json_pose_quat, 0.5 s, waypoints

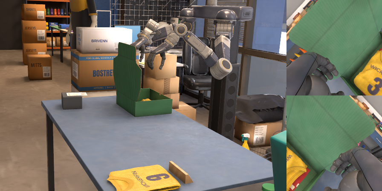R 519 -45 1070, 4 1 -100, 97 24 4, 34, tips 15 22 124, 21 71 125, 4 72 126, -13 72 121, -27 74 109. L 525 220 1069, 3 -2 -100, -95 30 -3, 34, tips 15 -23 125, 21 -71 125, 4 -72 125, -12 -72 122, -28 -74 109. Base. Camera 1442 1994 1385, -42 -88 -23, -91 42 3
{"right": {"position": [0.519, -0.045, 1.070], "rotation": [0.012, 0.615, 0.788, 0.017], "gripper": 0.034, "thumb": [0.015, 0.022, 0.124], "index": [0.021, 0.071, 0.125], "middle": [0.004, 0.072, 0.126], "ring": [-0.013, 0.072, 0.121], "little": [-0.027, 0.074, 0.109]}, "left": {"position": [0.525, 0.220, 1.069], "rotation": [0.008, -0.590, 0.807, -0.015], "gripper": 0.034, "thumb": [0.015, -0.023, 0.125], "index": [0.021, -0.071, 0.125], "middle": [0.004, -0.072, 0.125], "ring": [-0.012, -0.072, 0.122], "little": [-0.028, -0.074, 0.109]}, "base": [0.000, 0.000, 0.000]}

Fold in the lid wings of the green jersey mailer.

{"right": {"position": [0.620, -0.079, 1.125], "rotation": [0.001, 0.710, 0.704, 0.002], "thumb": [0.015, 0.023, 0.124]}, "left": {"position": [0.624, 0.261, 1.125], "rotation": [0.000, -0.701, 0.713, -0.003], "thumb": [0.015, -0.022, 0.125], "index": [0.021, -0.072, 0.125]}}
